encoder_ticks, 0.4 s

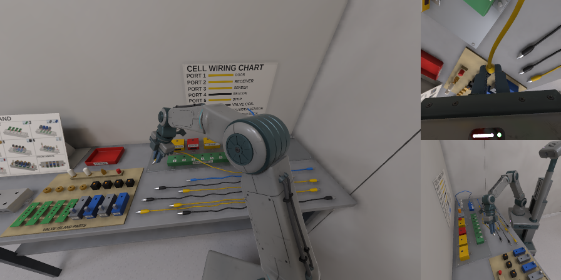R joints -37 30 20 82 13 56 75, 386 518 128, -14 40 -90, -49 -82 -29, 13. Torso joints 373. Base. Head 14 37. Camera 8 172 579, 77 20 -61, 25 -97 0
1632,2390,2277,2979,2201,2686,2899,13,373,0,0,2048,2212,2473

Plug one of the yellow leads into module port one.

1593,2349,2245,2953,2062,2729,2841,0,374,0,0,2048,2211,2474
